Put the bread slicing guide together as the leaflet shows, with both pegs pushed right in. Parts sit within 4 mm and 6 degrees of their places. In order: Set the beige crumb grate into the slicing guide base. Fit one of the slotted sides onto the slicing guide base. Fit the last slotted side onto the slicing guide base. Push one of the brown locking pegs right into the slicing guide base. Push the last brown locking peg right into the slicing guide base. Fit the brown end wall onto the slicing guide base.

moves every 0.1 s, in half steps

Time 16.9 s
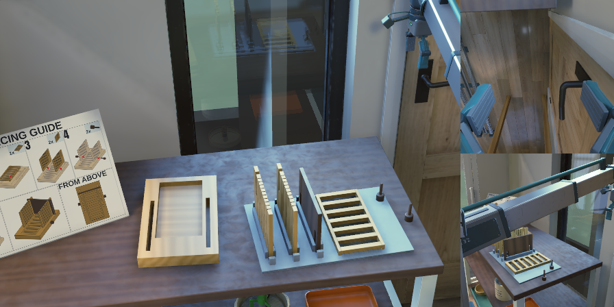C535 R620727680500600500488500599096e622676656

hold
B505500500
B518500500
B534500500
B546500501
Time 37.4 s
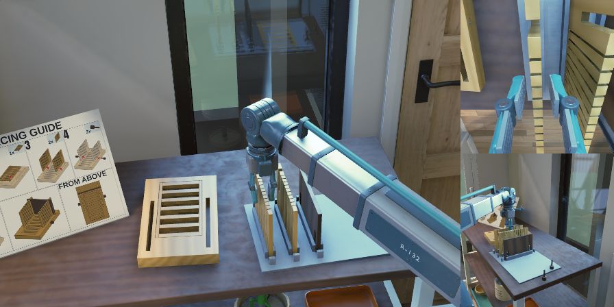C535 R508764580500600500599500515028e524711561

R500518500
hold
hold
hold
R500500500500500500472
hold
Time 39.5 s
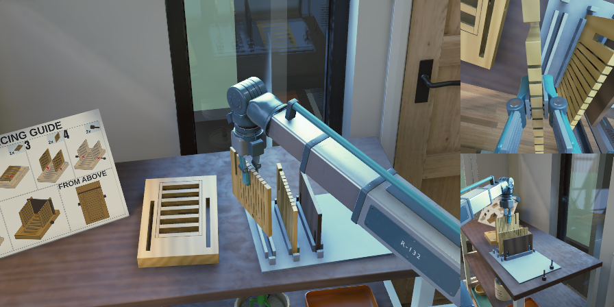C535 R499750581500600500586500550009e517698563

R418498505500404500500
R417502506500402500500
R415504507500402500500
R415504507501400502500
R414504505501400502500
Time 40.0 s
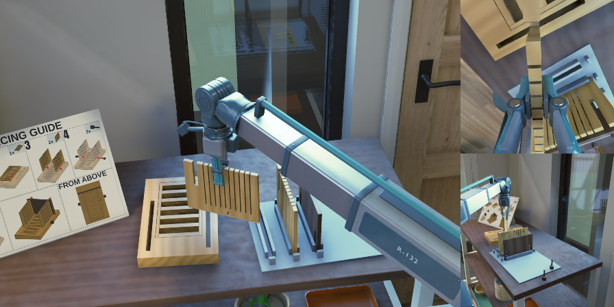C535 R481750583500600500531500595009e500698565

R414504505501400502500
R414504505500400500500
R415504507500400500500
R417504506500400500500
R417504506500398500500
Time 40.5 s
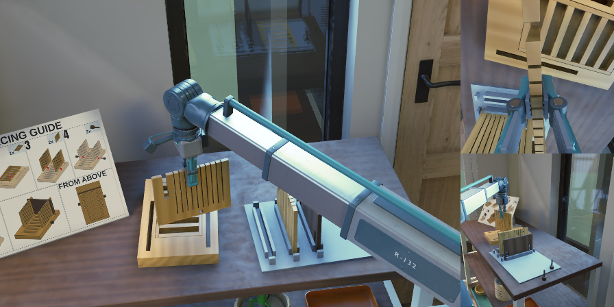C535 R463751584500600500459500591009e483699567

R417504506500398500500
R414504505500400500500
R414504505501400502500
R415504507501402502500
R419508507501406502500
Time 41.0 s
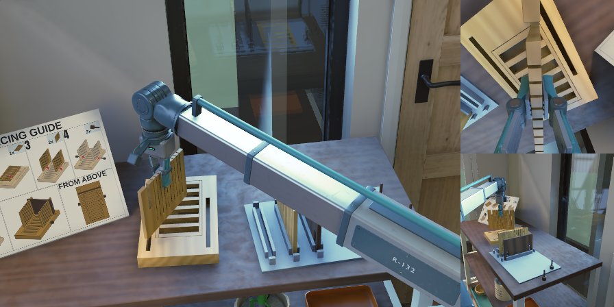C535 R445753585500600500408500539009e466699570

R429512505500418500500
R444518504500434500500
R463518502500454500500
R480516500500474500500
R491510500500488500500
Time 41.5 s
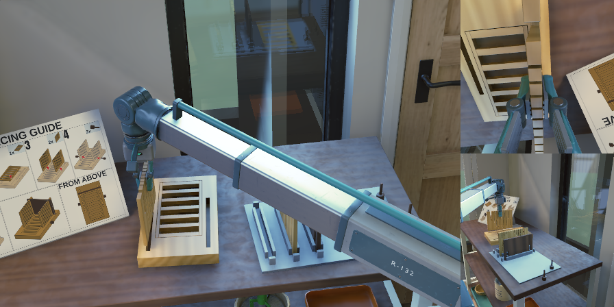C535 R435756586500600500400500501009e455702571

hold
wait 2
R500500500
R500504500500496500500
R499508503500494500500
R499512503500494500500
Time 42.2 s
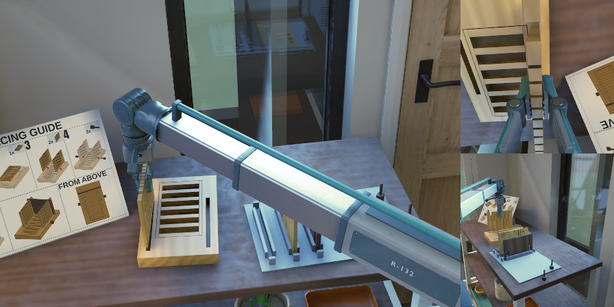C535 R435757586500600500400500498009e455704571

R500512500
R500510500
R502508499
R500508500
R500510500
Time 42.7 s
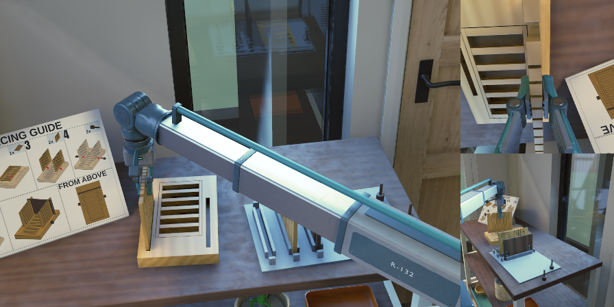C535 R435760586500600500400500497009e455706571

R500510500
R500512500
R500512500
R500512500
R500512500
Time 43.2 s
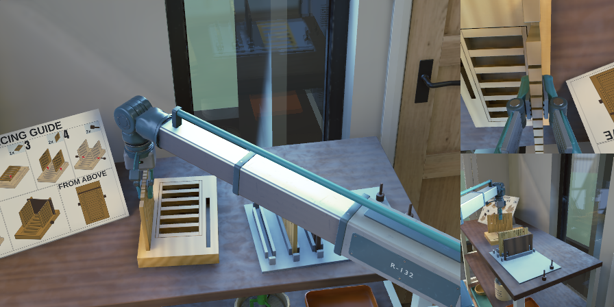C535 R435763586500600500400500497009e455708571

R500514500
R500514500
R500512500
R500508500
hold
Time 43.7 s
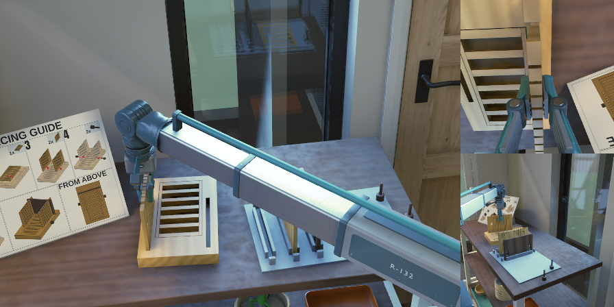C535 R435765586500600500400500497009e455711571

hold
R500504500500500500519
hold
hold
hold
hold
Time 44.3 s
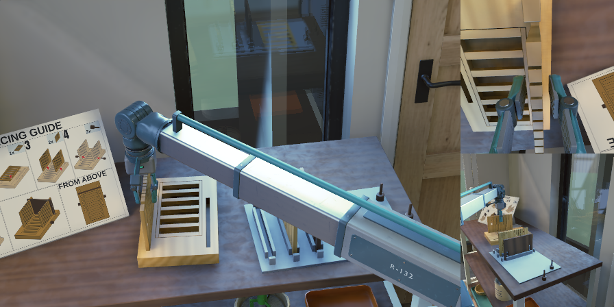C535 R435766586500600500400500497029e455711571

hold
hold
hold
hold
R500488500
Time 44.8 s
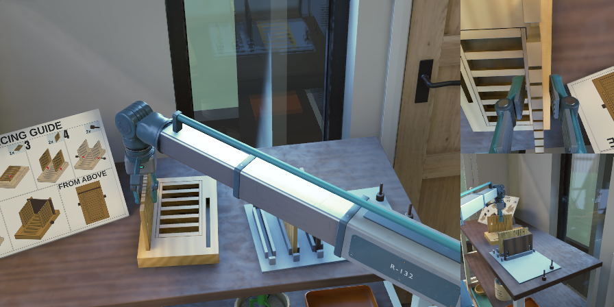C535 R435766586500600500400500497029e455711571

R500474500
R500446500
R503424501
R515404499
R535402499500498500500
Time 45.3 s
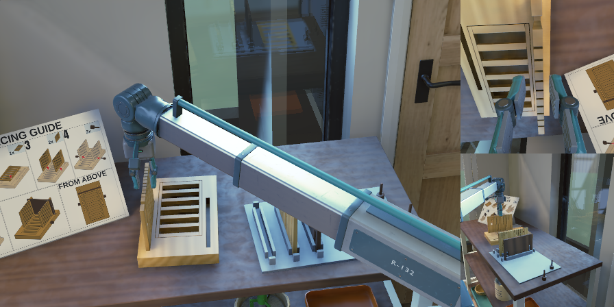C535 R436752586500600500400500497029e455701571

R565420498
R595448495500496500500
R624478495500494500500
R643498494500494500500
R652508494500494500500
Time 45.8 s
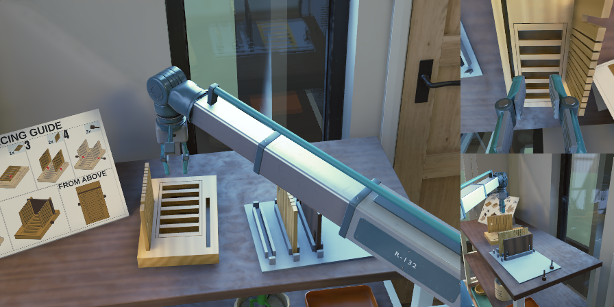C535 R459744585500600500400500493029e475692569

R657512494500494500500
R656512493499494498500
R656512493499494498500
R656512493499494498500
R657514494500494500500
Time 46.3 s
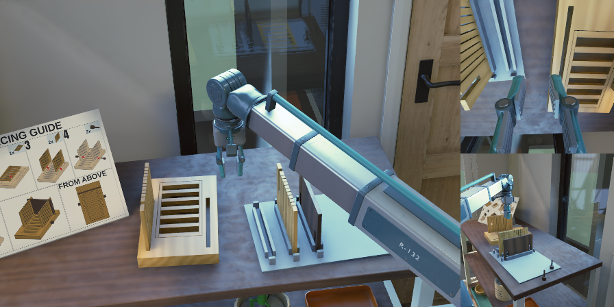C535 R492746584499600500401499489029e506694566

R652516494500494500500
R645518493502494499500
R624520495501494497500
R599524495
R565522498
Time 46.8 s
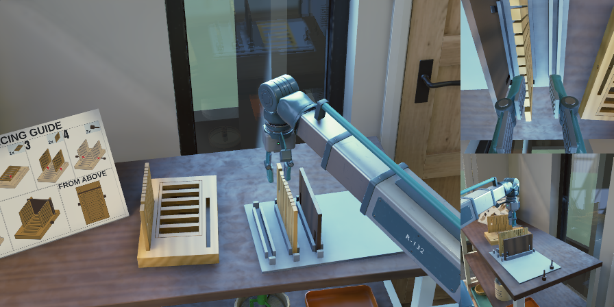C535 R520750583500600500401500485029e533699563

R537520498499498498500
R515512499
hold
R503502501500500500500
hold
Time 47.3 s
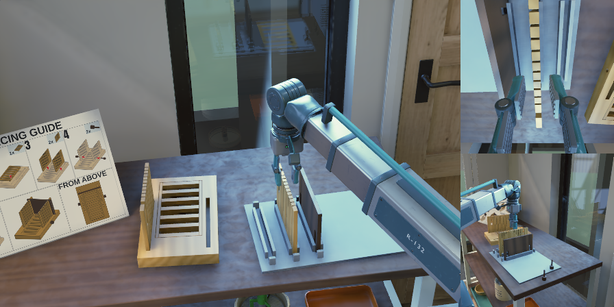C535 R523753583500600500401500484029e537701563

R500500500
hold
R500504500
R500512500
R500524500
R500540500
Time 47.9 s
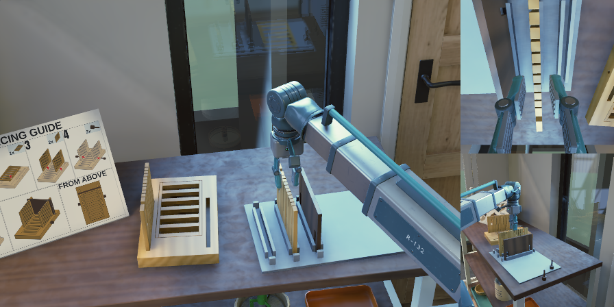C535 R523755583500600500401500484029e537702563

R500552500
R500560500
R500554500
R500540500
R500524500
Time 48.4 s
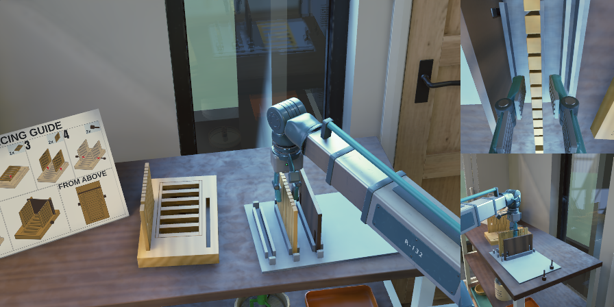C535 R523766583500600500401500484029e537712563

R500512500
hold
R500502500500502500500
hold
hold
R500500500500500500472
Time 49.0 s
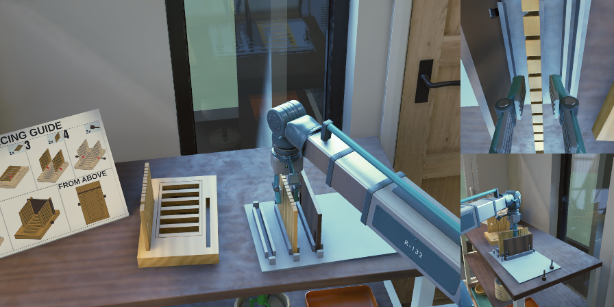C535 R523767583500600500401500485029e537713562

hold
hold
hold
hold
hold
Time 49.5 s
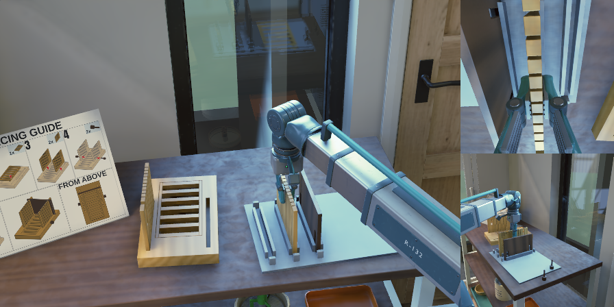C535 R523767583500600500401500485010e537713562

hold
hold
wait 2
R500490500
R500478500
R500452500500502500500
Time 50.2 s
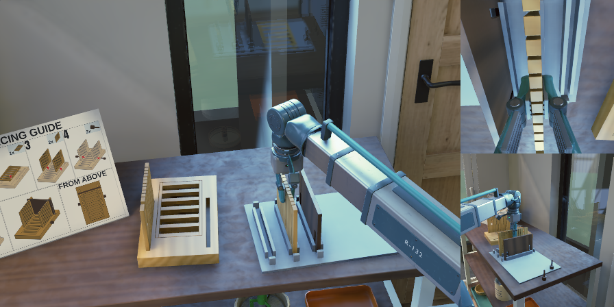C535 R523766583500600500401500485009e537712562

R497432499500506500500
R489420501500518500500
R481424502500534500500
R470444503500556500500
R460466504500574500500
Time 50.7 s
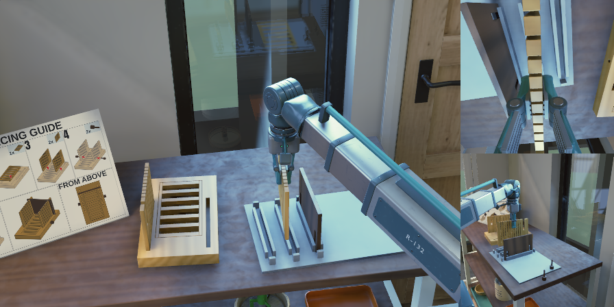C535 R520751583500600500400500503009e535700563

R451486503500588500500
R447498505500594500500
R447502505500596500500
R446504503500598500500
R446504503500598500500
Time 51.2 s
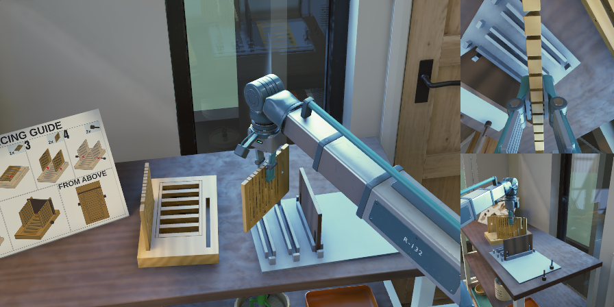C535 R509750584500600500424500565009e525698565

R446504503501600502500
R445504506501600502500
R447502505499600503500
R445502506498598501500
R444502504498598501500
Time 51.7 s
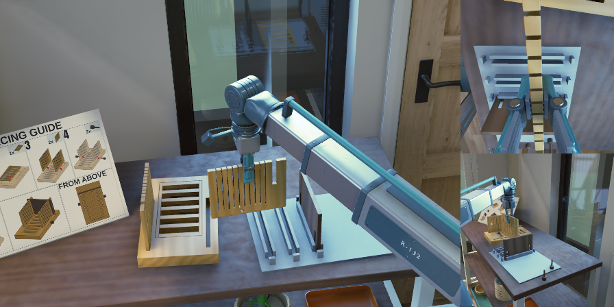C535 R498751585500600500487500599009e514699566

R444504504500598500500
R447504505500600500500
R447504505500600500500
R447504505500600500500
R446504503500600500500
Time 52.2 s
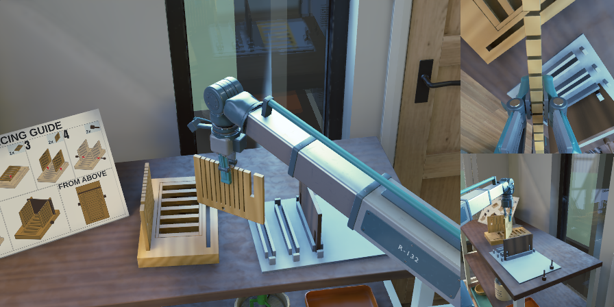C535 R486752586500600500556500583009e503700568

R446504503500598500500
R446504503500596500500
R449508504501594502500
R458512504501582502500
R466516503501566502500
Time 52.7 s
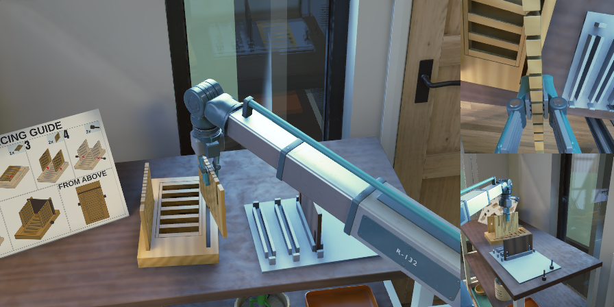C535 R475754587500600500596500527009e493701569

R477518502500542500500
R485518501500524500500
R494512501500512500500
hold
hold
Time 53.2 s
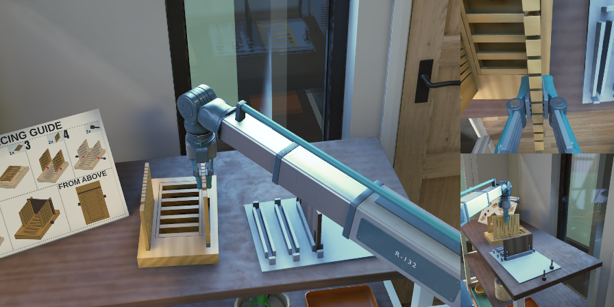C535 R472757587500600500600500507009e490704570

hold
hold
R502502499500504500500
R504508498500506500500
R504512498500506500500
R502512499
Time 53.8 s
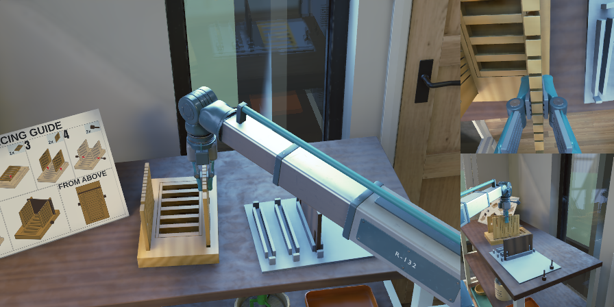C535 R472759587500600500600500504009e491705570

R502510499
R500508500
R500508500
R500508500
R500510500
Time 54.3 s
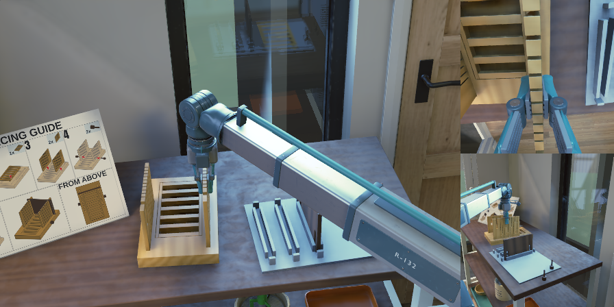C535 R472761587500600500600500503009e491707570

R500512500
R500512500
R500512500
R500512500
R500514500
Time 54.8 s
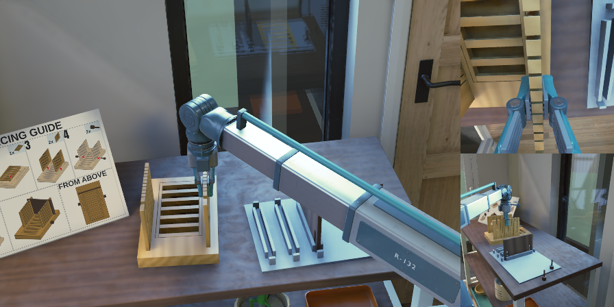C535 R472763587500600500600500503009e491709570

R500514500
R500512500
hold
R500502500
R500498500
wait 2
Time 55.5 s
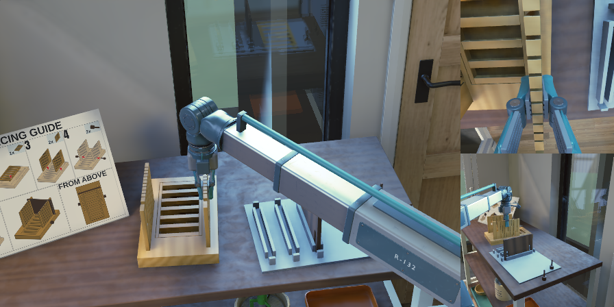C535 R472765587500600500600500503009e491711570

hold
hold
hold
R500500500500500500519
hold
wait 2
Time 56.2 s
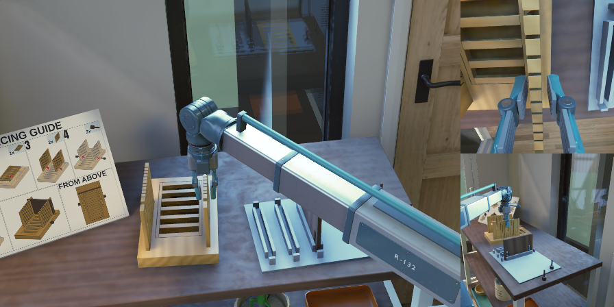C535 R472765587500600500600500503029e491711570

hold
hold
hold
hold
hold
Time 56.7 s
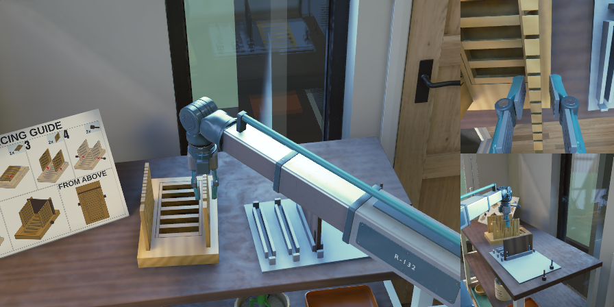C535 R472765587500600500600500503029e491711570

hold
hold
R499490498
R502474499
R502446499
R506424499500502500500
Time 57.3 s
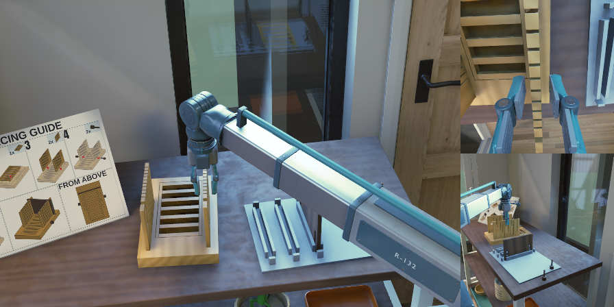C535 R473760587500600500600500503029e491707569

R521408501502508499500
R541406503504516500506
R575426504506528499500
R606450505511540499500
R633474506513548498500
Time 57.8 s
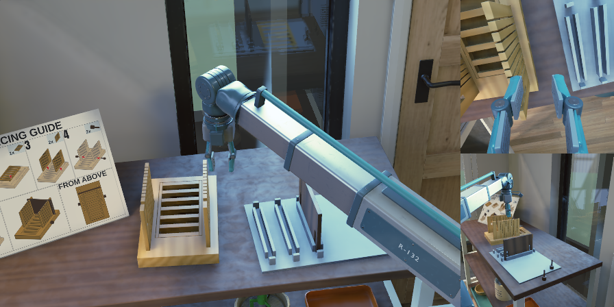C535 R486744588501600505599500485035e500693568

R649490507514554496500
R656496508515558495500
R658500507516558492500
R658500507515558490500
R658502507513558490500
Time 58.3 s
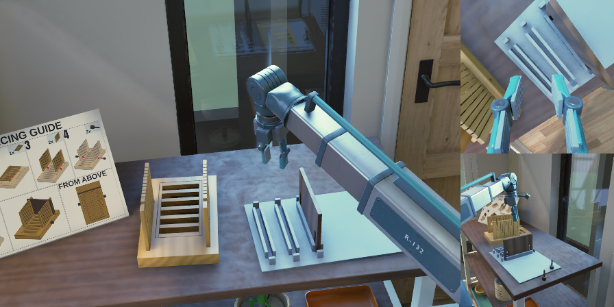C535 R519743589509599514584500446035e527693562

R658506507513558490500
R656512508512558488500
R653526505512556488500
R647542506509554487500
R642560506507552488500
